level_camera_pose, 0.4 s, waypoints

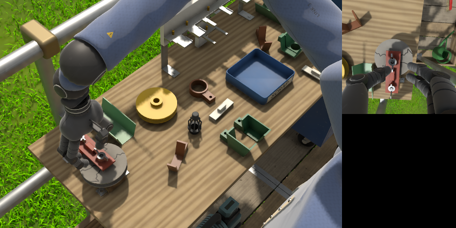R -209 939 620, 0 100 -1, -70 0 -72, 39, tips 0 -32 177, 15 30 177, -15 30 177. Camera 1066, 0 79 62, 100 0 0
R448735405500600499430500428039t500500500i500500500m500500500

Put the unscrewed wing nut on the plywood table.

R450735405500600500430499429040t500502499
